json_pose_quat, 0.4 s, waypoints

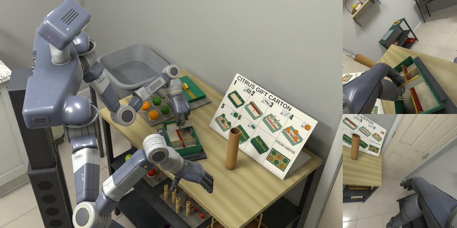R 422 -408 1241, 0 0 -100, 100 0 0, 96, tips 15 -12 123, 21 106 124, 4 106 125, -13 107 122, -28 104 102. L 485 168 1006, 7 -5 -100, -18 98 -6, 0, tips 15 -40 124, 24 -53 125, 6 -54 125, -10 -43 56, -22 -41 51. Base. Camera 215 -1300 2335, 12 75 -65, 99 -15 0
{"right": {"position": [0.422, -0.408, 1.241], "rotation": [0.002, -0.707, -0.707, 0.000], "gripper": 0.096, "thumb": [0.015, -0.012, 0.123], "index": [0.021, 0.106, 0.124], "middle": [0.004, 0.106, 0.125], "ring": [-0.013, 0.107, 0.122], "little": [-0.028, 0.104, 0.102]}, "left": {"position": [0.485, 0.168, 1.006], "rotation": [0.031, -0.092, 0.995, -0.029], "gripper": 0.000, "thumb": [0.015, -0.040, 0.124], "index": [0.024, -0.053, 0.125], "middle": [0.006, -0.054, 0.125], "ring": [-0.010, -0.043, 0.056], "little": [-0.022, -0.041, 0.051]}, "base": [0.000, 0.000, 0.000]}

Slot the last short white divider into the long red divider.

{"right": {"rotation": [0.001, -0.707, -0.707, 0.000]}, "left": {"position": [0.486, 0.168, 1.000], "rotation": [0.009, -0.093, 0.995, -0.030], "thumb": [0.017, -0.050, 0.121], "index": [0.022, -0.047, 0.123], "middle": [0.006, -0.050, 0.123], "ring": [-0.010, -0.042, 0.056], "little": [-0.021, -0.041, 0.052]}}
